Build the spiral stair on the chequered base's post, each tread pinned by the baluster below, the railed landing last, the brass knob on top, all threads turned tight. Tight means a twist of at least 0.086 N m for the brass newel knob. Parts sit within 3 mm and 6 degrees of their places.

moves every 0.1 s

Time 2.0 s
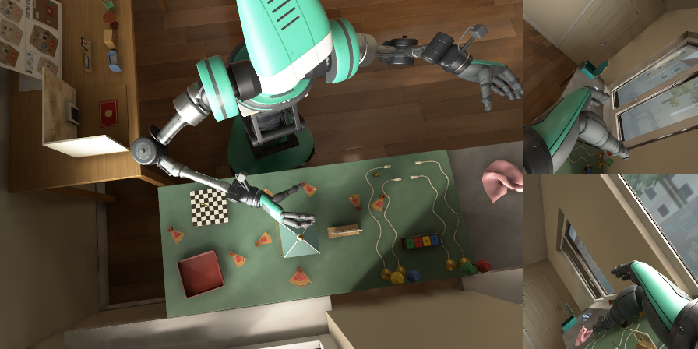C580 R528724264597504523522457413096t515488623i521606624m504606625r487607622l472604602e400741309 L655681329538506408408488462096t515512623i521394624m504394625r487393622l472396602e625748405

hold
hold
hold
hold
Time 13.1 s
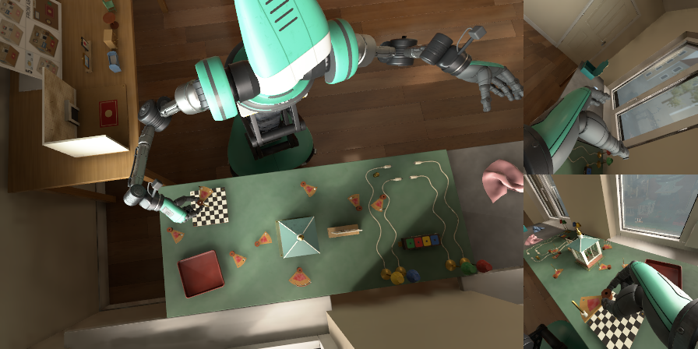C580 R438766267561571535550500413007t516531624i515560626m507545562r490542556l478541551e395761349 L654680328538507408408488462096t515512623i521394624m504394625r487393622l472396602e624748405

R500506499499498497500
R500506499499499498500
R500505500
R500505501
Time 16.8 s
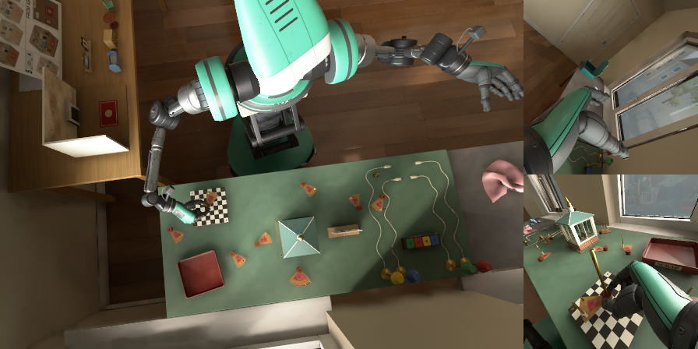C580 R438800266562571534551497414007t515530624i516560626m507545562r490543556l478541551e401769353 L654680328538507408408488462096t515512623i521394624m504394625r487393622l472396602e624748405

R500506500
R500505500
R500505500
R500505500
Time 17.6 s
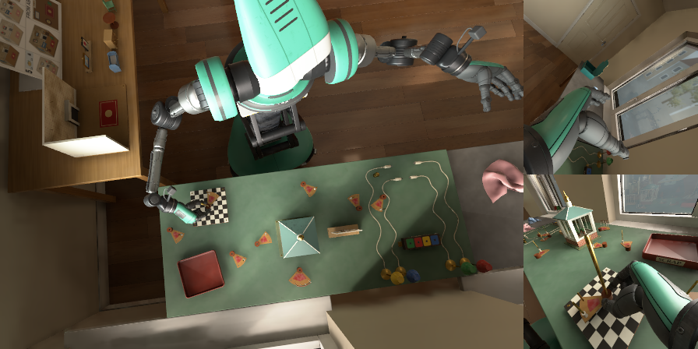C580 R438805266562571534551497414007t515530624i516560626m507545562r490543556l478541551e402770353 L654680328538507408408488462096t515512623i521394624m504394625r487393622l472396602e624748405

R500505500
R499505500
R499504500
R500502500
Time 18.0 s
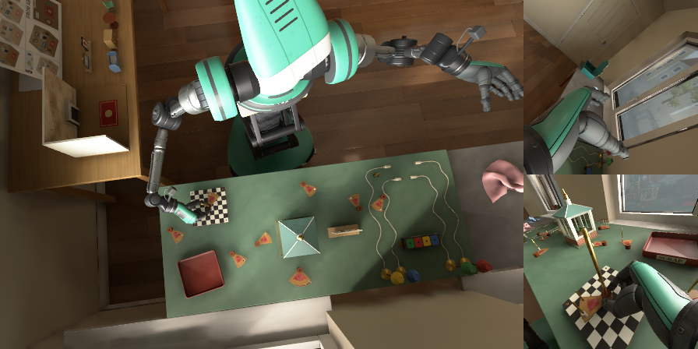C580 R438807266562571534551497414007t515530624i516560626m507545562r490543556l478541551e403771352 L654680328538507408408488462096t515512623i521394624m504394625r487393622l472396602e624748405

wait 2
Rt501513496i502486495
R499499500t501505499i501495499
Rt500499500i500501500
Rt500499500i500501500
Rt500498500i500502500
Rt500498500i500502500
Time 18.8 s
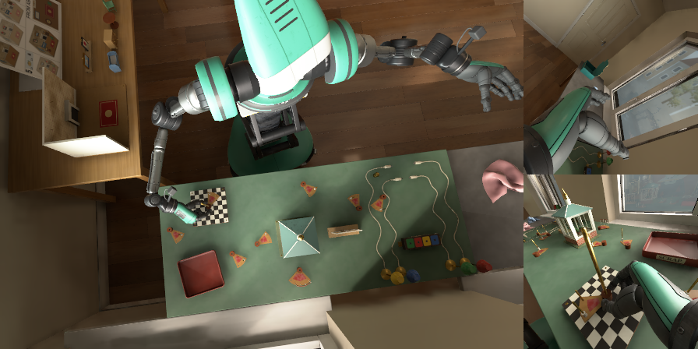C580 R437807266562571534551497414011t515528624i515563626m507545562r490543556l478541551e403771352 L654680328538507408408488462096t515512623i521394624m504394625r487393622l472396602e624748405

Rt500495500i499507500m500500502r500499501l500499501
Rt500496500r500500503l501498503
Rt500498500m500499507r500499504l501498505
Rt500502500i500499500m500497506r500499503
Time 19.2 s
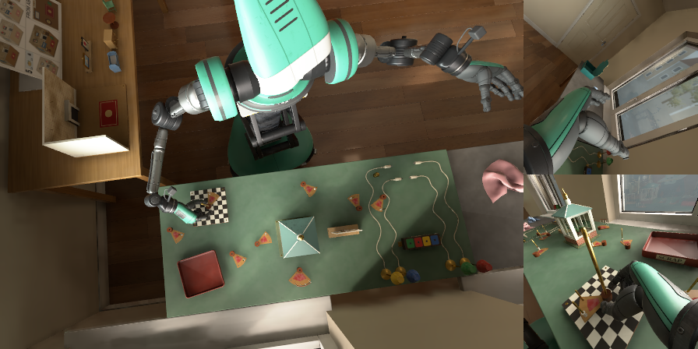C580 R437807266562571534551497414018t515524624i515569626m507545565r490542559l479540554e403771352 L654680328538507408408488462096t515512623i521394624m504394625r487393622l472396602e624748405

R495494497t500497500i501503499m500499507r500497504
R487485493t500491500i501509499m500500505r500498504l500500502
R483474486500502500500t500488500i500512500
R484466480500505500500t500491500m500500502r500500502l500500502
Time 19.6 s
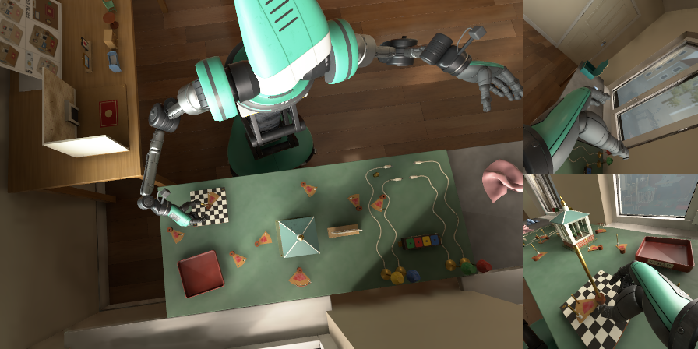C580 R432800262562571533549497413030t515515625i515579626m507543573r490540564l478539557e401769350 L654680328538507408408488462096t515512623i521394624m504394625r487393622l472396602e624748405

R495462474500510500500r500500502
R512462470501516499500l501500502
R525463468501519499500e497496496
R529464468500521499500
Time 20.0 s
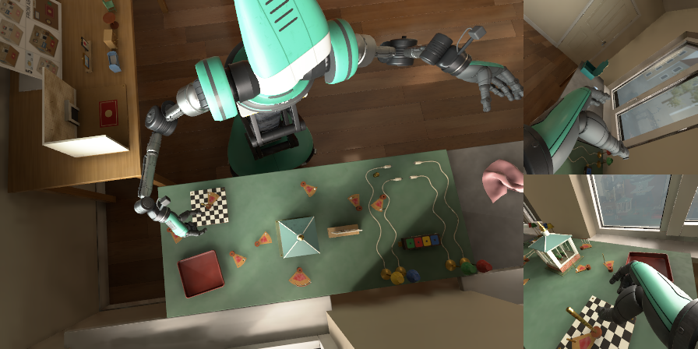C580 R438784249568570519529498404034t515513625i515581626m507543574r490540566l479539559e399766346 L654680328538507408408488462096t515512623i521394624m504394625r487393622l472396602e624748405

R531469469500522499500
R533477470500524499500
R534487474500525499500
R535495479499525499500
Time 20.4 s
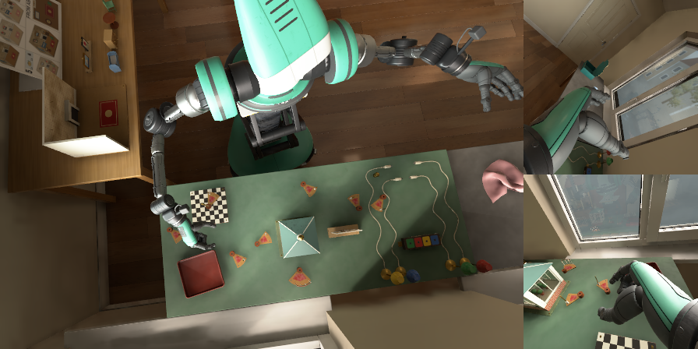C580 R451776237572570496496499400034t515512625i515581626m507543574r490540566l479539559e398765344 L654680328538507408408488461096t515512623i521394624m504394625r487393622l472396602e624748405

R535499485499525499500
R536501491499525499500
R536507496500525499500
R535514501500525499500
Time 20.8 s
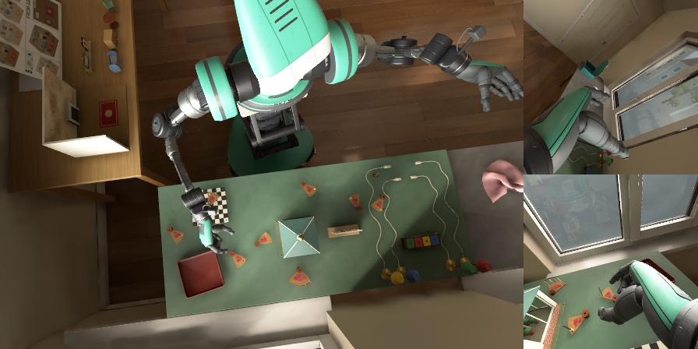C580 R465778233567569472462499407034t515512625i515581626m507543574r490540566l479539559e404771342 L654680328538507408408488461096t515512623i521394624m504394625r487393622l472396602e624748405

R534524505499526499500
R534533509499525499500
R532537510499523499500
R527537509499519500500e550524517
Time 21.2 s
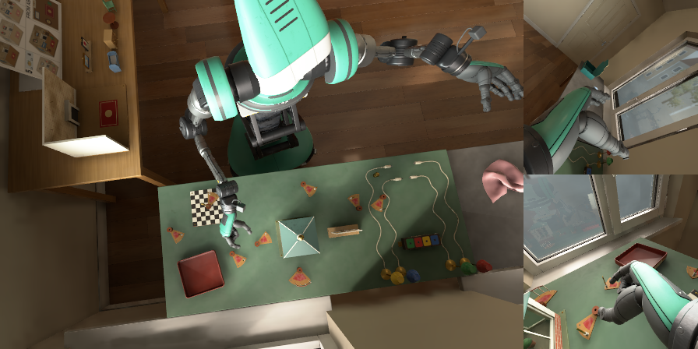C580 R478792235555567451434500425034t515512625i515581626m507543574r490540566l479539559e425786347 L654680328538507408408488461096t515512623i521394624m504394625r487393622l472396602e624748405

R520533506500514500500e536514514
R512528504500509500500e522507510
R505518502e512503507
Re504501503
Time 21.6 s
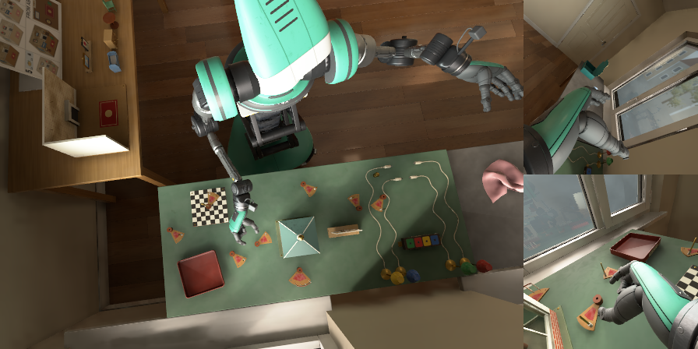C580 R483802236550567445426499433034t515512625i515581626m507543574r490540566l479539559e436790352 L654680328538507408408488462096t515512623i521394624m504394625r487393622l472396602e624748405

hold
hold
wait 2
R503505496t500504500i500497500
R507510493t500505500i500495500
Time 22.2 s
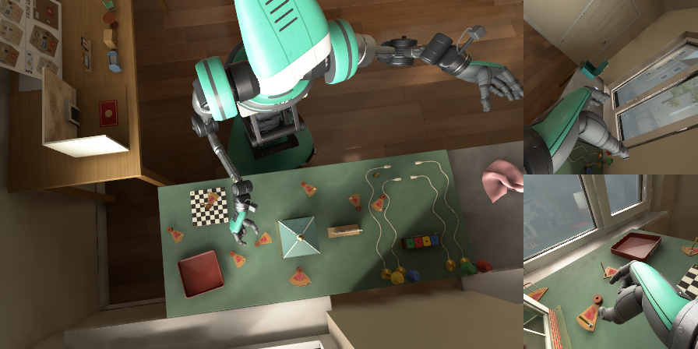C580 R483803235550567445426499432032t515514625i515579626m507543574r490540566l479539559e436790352 L654680328538507408408488462096t515512623i521394624m504394625r487393622l472396602e624748405

R510514490t500505500i500495500
R510515490t500504500i500494500
R509513490t500504500i500494500
R508511492t500504500i500493500
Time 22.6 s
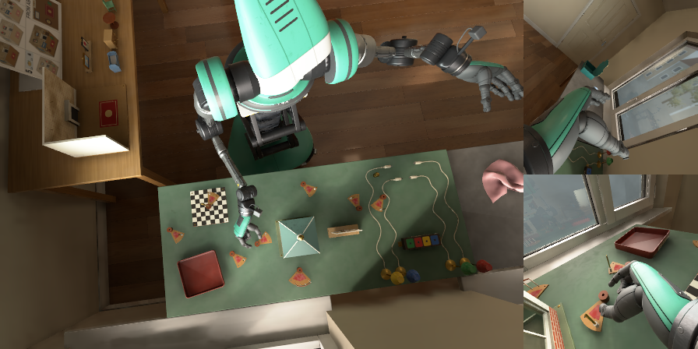C580 R487809231549568445426499433023t515519625i515572626m507543574r490540566l479539559e440791349 L654680328538507408408488462096t515512623i521394624m504394625r487393622l472396602e624748405

R506507494t500504500i500493500
R504505496t500505500i500493500
R502502498t499505500i500493500
R501501499t500505500i501493500
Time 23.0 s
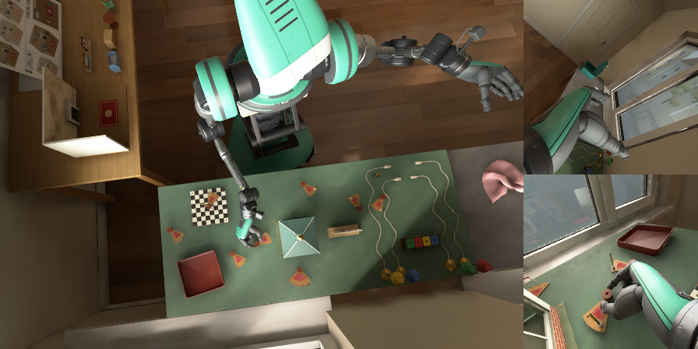C580 R489810230550567445426499433013t515525625i515563626m507543574r490540566l479539559e442791347 L654680328538507408408488462096t515512623i521394624m504394625r487393622l472396602e624748405

Rt500505500i501493500
Rt500505500i501492500
Rt500502499i500496499
Rt500508498i501491497m500500499l500500499
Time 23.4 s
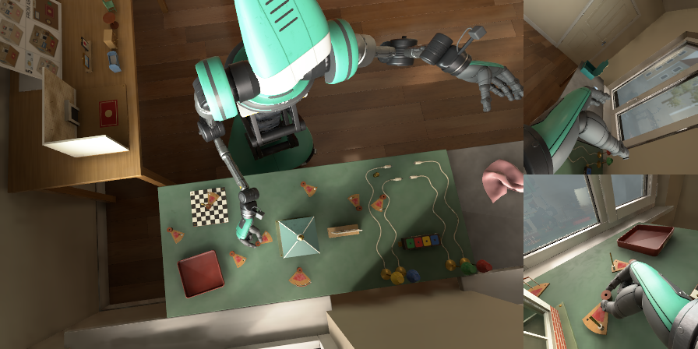C580 R489810229550567445426499433009t515527625i516559627m507543574r490540566l479539559e442791347 L654680328538507408408488462096t515512623i521394624m504394625r487393622l472396602e624748405

Rt501515496i502486494m500500497r500500497l500500497
Rt502519494i503483493
Rm500500497r500500497
Rt501520494i503482493m500500497r500500497l501501498
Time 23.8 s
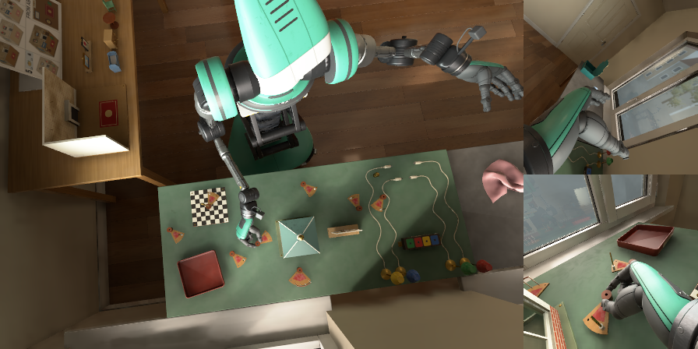C580 R489811230550568445426499433007t515528624i516558626m507543570r490540562l479539556e442791347 L654680328538507408408488462096t515512623i521394624m504394625r487393622l472396602e624748405

R500498500t501516496i503484494m500500497l501501498
R499486500t501510498i502489497m500500497r500500497l501501498
R496472499500498500500m500500497r500501497l500500498e491498492
R492459499500494500500t501509498i501491497m500500497l500500498e481495487
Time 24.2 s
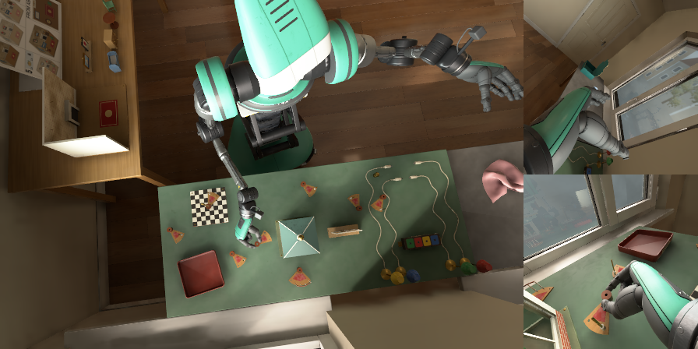C580 R488803229550568446427499431008t515528624i516558626m507543567r490540559l479540554e441791346 L654680328538507408408488462096t515512623i521394624m504394625r487393622l472396602e624748405

R487451498500491500500m500500497r500501498l500501498e474492484
R484445497500489500500m500501498e470488480
R483442497500487500500t502511498i502490497r500501499l500501499e469485477
R483442498500486500500m500501499e469483476
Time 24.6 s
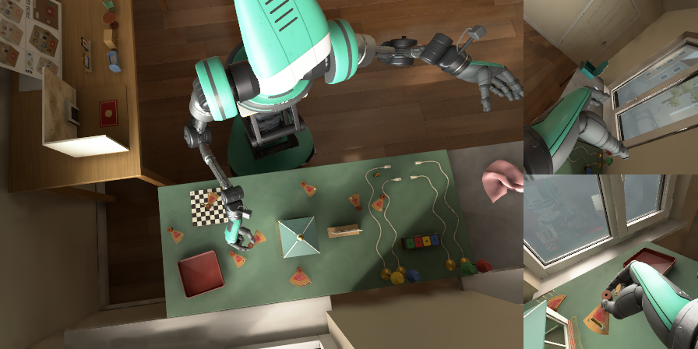C580 R482781229558568455440499420008t515528625i516559626m507544564r490541557l478541552e430786339 L654680328538507408408488462096t515512623i521394624m504394625r487393622l472396602e624748405

R482441498499486500500r499501499e471481474
R480443498500486500500t501509498i501490497r499501499
R478447499500484500500t501510497i501489496
R473463504500480500500t501509498i501490497
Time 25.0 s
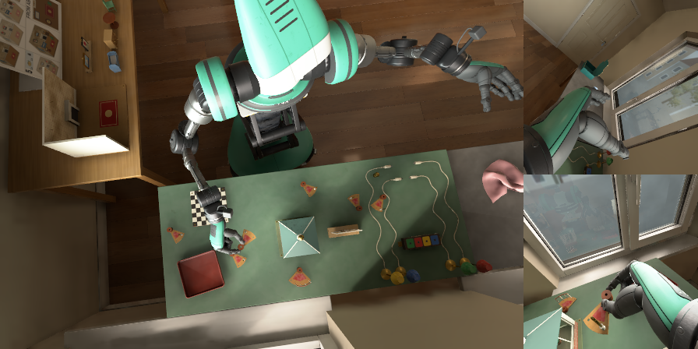C580 R474759229566568468458498409009t515528625i516558626m507545564r490542557l478541552e419778329 L654680328538507408408488462096t515512623i521394624m504394625r487393622l472396602e624748405

R468481510500476500500t501510498i501489497r500501500
R464494518500474499500i501490497
R463498524500474499500
R464501530499474499500t502512497i502488496
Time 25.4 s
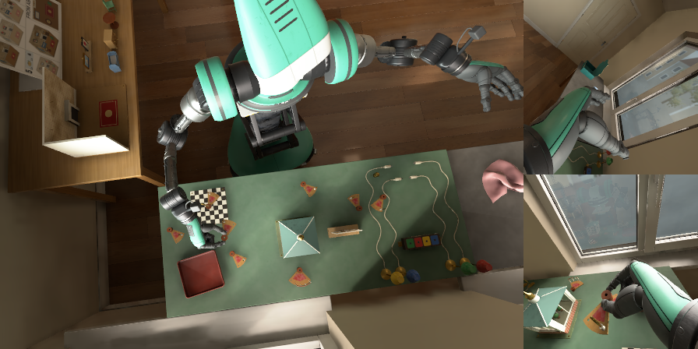C580 R459756238573567493492498400009t515528625i516558626m507545563r490543557l478541552e408773333 L654680328538507408408489462096t515512623i521394624m504394625r487393622l472396602e624748405

R465504536499474499500t502514496i502486495m500500499r500500499l500500499
R465508541500475500500t502516495i503485494e498503518
R466511543501476500500t502517495i503483494
R470513541501479500500t502519494i503482493
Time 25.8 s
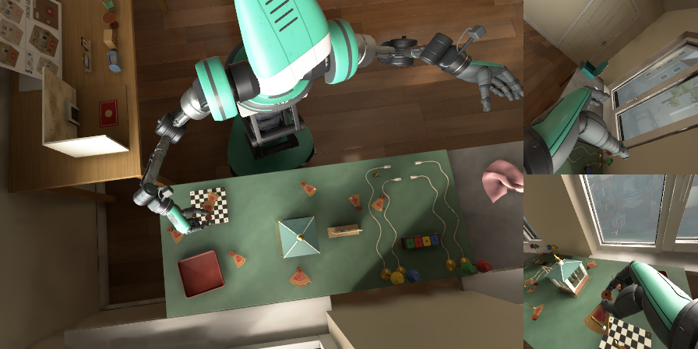C580 R445758255572567516525496403008t515528624i516558626m507545563r490543556l478541551e406773341 L654680328538507408408488462096t515512623i521394624m504394625r487393622l472396602e624748405

R475514536501481500500
R482516528501486500500
R488516519501490500500
R494512510t502515496i503484494r500501500
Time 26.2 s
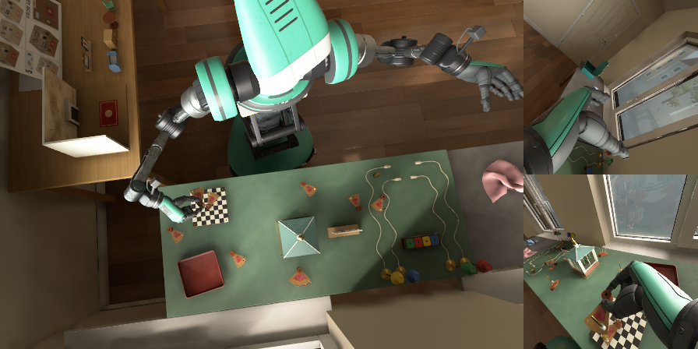C580 R438764266568567528542496409008t515529624i516558626m507545563r490543556l478541551e406774346 L654680328538507408408488462096t515512623i521394624m504394625r487393622l472396602e624748405

R498505503501497500500t502510497i502489496
Rt501508498i501491497
R501500500t501509498i501491497
R501501500m500500501
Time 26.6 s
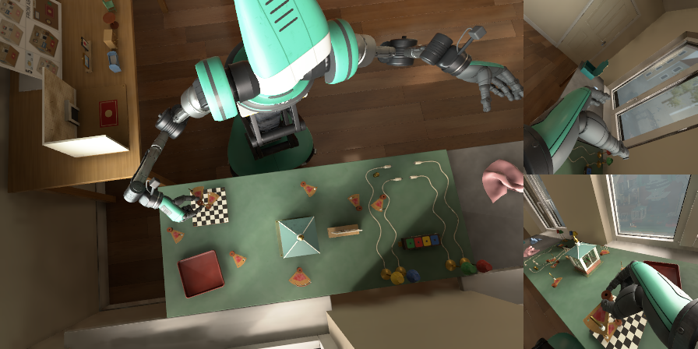C580 R438765266568567530543496410009t515528624i516558626m507545563r490543556l478541551e406774346 L654680328538507408408488462096t515512623i521394624m504394625r487393622l472396602e624748405

R500505500501501500500l501500501
R499509500502502499500
R499509500
R500508500501501499500
